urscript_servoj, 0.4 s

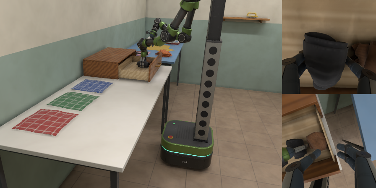R joints 29 3 112 44 -111 89, 473 -349 207, 17 -4 -98, -24 -97 0, 41, tips 0 -29 145, 12 28 146, -12 28 146. L joints -37 26 52 38 -60 108, 502 -164 41, 1 0 -100, -7 -100 0, 70, tips 0 44 145, 12 -43 146, -12 -43 147. Torso joints 751. Base. Camera 0 2062 642, 21 -91 -37, -97 -24 3
servoj([0.5063, 0.0525, 1.9461, 0.7742, -1.9287, 1.5473]) # right
rq_move(173) # right
set_thumb([0.000, -0.029, 0.145]) # right
set_index([0.012, 0.028, 0.146]) # right
set_middle([-0.012, 0.028, 0.146]) # right
servoj([-0.6394, 0.4587, 0.9015, 0.6688, -1.0432, 1.8817]) # left
rq_move(113) # left
set_thumb([0.000, 0.044, 0.145]) # left
set_index([0.012, -0.043, 0.146]) # left
set_middle([-0.012, -0.043, 0.147]) # left
set_torso([0.751])
set_base([0.000, 0.000, 0.0000])

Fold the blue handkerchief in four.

rq_move(174) # right
set_thumb([0.000, -0.030, 0.145]) # right
servoj([-0.6349, 0.4518, 0.9129, 0.6681, -1.0494, 1.8812]) # left
rq_move(92) # left
set_thumb([0.000, 0.050, 0.145]) # left
set_index([0.012, -0.048, 0.146]) # left
set_middle([-0.012, -0.048, 0.147]) # left
set_base([0.000, 0.000, 0.0001])
